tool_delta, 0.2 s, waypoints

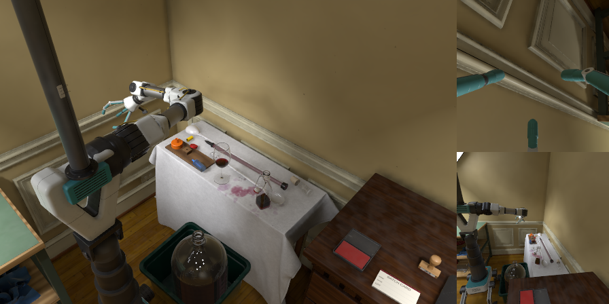R -592 1075 1570, -75 65 11, -32 -22 -92, 88, tips 0 -50 200, 43 25 200, -43 25 200. Base. Camera 1992, 1 64 77, 100 -2 0

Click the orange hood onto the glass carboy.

R518495515500500500501t500500500i501500500m500500500 B500500500
